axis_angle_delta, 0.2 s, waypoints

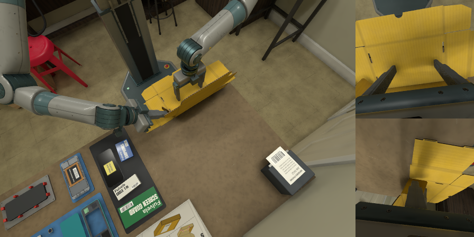R 549 -122 48, 5 67 -74, -100 2 -5, 0. L 502 45 15, 0 0 -100, 1 100 0, 117. Base. Camera 834 -190 718, -33 15 -93, 54 84 -6

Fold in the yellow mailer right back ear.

right position: -1.4 4.2 -0.2; rotation: -0.48 -0.84 -0.27 6.8
left position: -0.1 0.2 -1.0; rotation: 1.00 0.06 0.01 0.3; gripper: 11.8
base: 0.0 0.0 0.0
